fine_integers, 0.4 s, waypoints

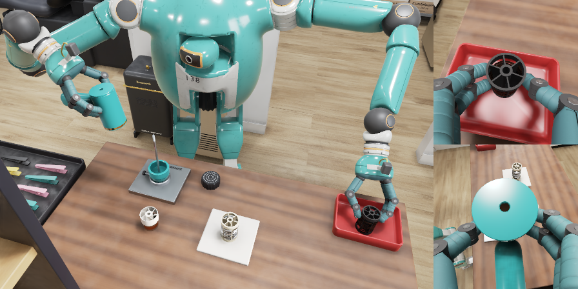R 417 -245 279, 31 70 -65, 91 -40 0, 49, tips 0 -34 145, 12 34 147, -12 31 146. L 584 405 53, 72 -14 -68, -19 -98 0, 36, tips 0 27 145, 12 -27 147, -12 -26 147. Base. Camera 1079 7 763, -73 2 -69, 2 100 1
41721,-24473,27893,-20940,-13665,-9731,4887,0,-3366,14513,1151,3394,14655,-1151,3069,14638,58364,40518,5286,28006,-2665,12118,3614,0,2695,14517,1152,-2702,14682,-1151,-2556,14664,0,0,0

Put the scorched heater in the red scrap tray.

41729,-24463,27902,-20951,-13671,-9714,3440,0,-934,13749,1151,1293,14164,-1151,1169,14150,58355,40615,5077,28020,-2666,12091,4101,0,2989,14554,1151,-3030,14699,-1151,-2877,14669,2,1,1
